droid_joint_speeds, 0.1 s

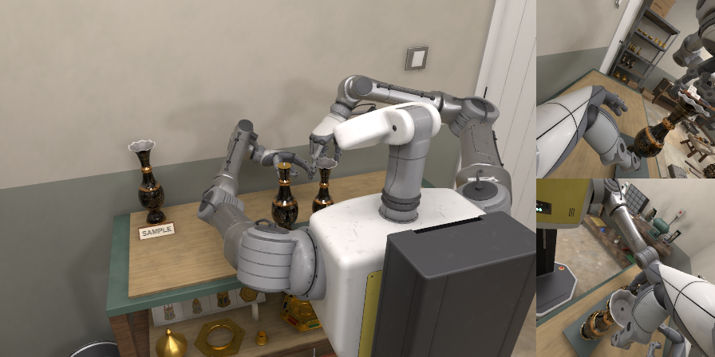R joints 87 58 -56 111 127 -74 -36, 530 -69 1042, 0 0 -100, -34 94 0, 55, tips 11 3 134, 16 99 135, 7 47 80, -11 43 71. L joints 68 19 -25 55 113 -99 5, 637 -21 949, -85 -29 -44, -35 94 5, 86, tips 10 0 134, 25 -102 135, 6 -102 135, -11 -44 71. Torso joints 605. Base. Camera -466 381 1593, 85 -23 -48, -27 -96 -3

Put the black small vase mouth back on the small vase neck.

[0.00, 0.00, 0.00, 0.00, 0.00, 0.00, 0.00, 0.47, 0.000, 0.000, 0.000, 0.000, 0.000, 0.000, 0.000, 0.000, 0.000, 0.000, 0.000, 0.000, 0.03, -0.33, 0.00, -0.30, 0.10, -0.28, -0.29, 0.18, 0.000, 0.000, 0.000, 0.000, 0.000, 0.000, 0.000, 0.000, 0.000, 0.000, 0.000, 0.000, 0.000, 0.000, 0.000, 0.00]
